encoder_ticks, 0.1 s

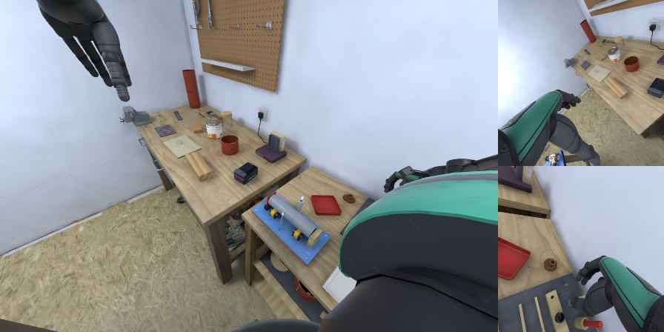R joints 21 121 -87 93 47 8 83, 174 -725 153, 1 1 -100, 75 -66 0, 28, tips 15 25 125, 23 68 125, 7 69 125, -10 40 66, -22 39 59. L joints 101 12 -57 82 58 -110 57, 497 -7 544, 0 0 -100, -100 0 0, 96, tips 15 12 123, 21 -106 124, 4 -106 125, -13 -107 122, -28 -104 102. Torso joints 403. Base. Head -30 38. Camera 79 -43 625, 68 -39 -62, -50 -87 0
2287,3427,1061,3102,2584,2135,2989,28,15,25,125,23,68,125,7,69,125,-10,40,66,-22,39,59,3193,2182,1397,2979,2711,798,2692,96,15,12,123,21,-106,124,4,-106,125,-13,-107,122,-28,-104,102,403,0,0,2048,1707,2482

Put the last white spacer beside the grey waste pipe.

2242,3380,1054,3012,2615,2140,3037,28,15,25,124,23,68,125,7,69,125,-10,40,66,-22,39,59,3194,2181,1397,2978,2710,798,2691,96,15,12,123,21,-106,124,4,-106,125,-13,-107,122,-28,-104,102,403,0,0,2048,1706,2482
